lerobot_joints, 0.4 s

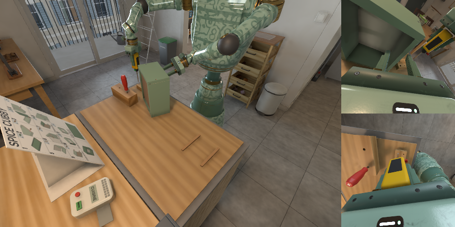R joints 79 64 -89 100 110 -95 -38, 440 -366 214, 0 -1 -100, -97 -24 0, 42. L joints 78 -7 -127 100 17 -88 -20, 397 -156 193, 76 -54 -36, -46 -84 28, 44. Torso joints 441. Base. Camera 1082 458 704, -56 -46 -68, -63 77 -1
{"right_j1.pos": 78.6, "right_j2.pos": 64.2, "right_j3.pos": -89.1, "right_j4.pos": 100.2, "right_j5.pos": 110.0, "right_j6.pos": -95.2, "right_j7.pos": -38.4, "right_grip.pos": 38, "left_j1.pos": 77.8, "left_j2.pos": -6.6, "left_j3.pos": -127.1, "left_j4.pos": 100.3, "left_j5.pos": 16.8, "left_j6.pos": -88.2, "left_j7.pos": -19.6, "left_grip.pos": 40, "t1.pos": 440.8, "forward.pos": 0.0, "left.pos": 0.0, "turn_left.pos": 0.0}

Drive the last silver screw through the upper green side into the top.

{"right_j1.pos": 78.7, "right_j2.pos": 64.2, "right_j3.pos": -89.1, "right_j4.pos": 100.3, "right_j5.pos": 110.2, "right_j6.pos": -95.4, "right_j7.pos": -38.1, "right_grip.pos": 29, "left_j1.pos": 70.5, "left_j2.pos": -11.5, "left_j3.pos": -121.7, "left_j4.pos": 92.4, "left_j5.pos": 24.1, "left_j6.pos": -93.2, "left_j7.pos": -41.2, "left_grip.pos": 40, "t1.pos": 440.8, "forward.pos": 0.0, "left.pos": -0.1, "turn_left.pos": 0.0}
